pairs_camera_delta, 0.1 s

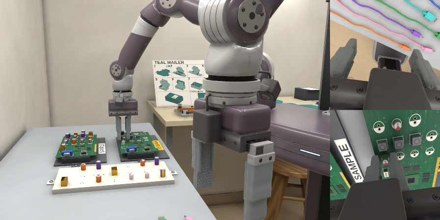R -141 87 1063, 0 98 19, 98 -4 21, 19. L 81 110 414, 0 98 19, -48 -17 86, 94. Base. Camera 319, 0 -98 -19

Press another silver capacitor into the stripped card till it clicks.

R: position x=+2 y=-15 z=-9 | L: position x=+0 y=+0 z=+0 rotation rx=+0.1 ry=+0.0 rz=+0.1 | base forward=+0 left=+0 turn_left=+0.0
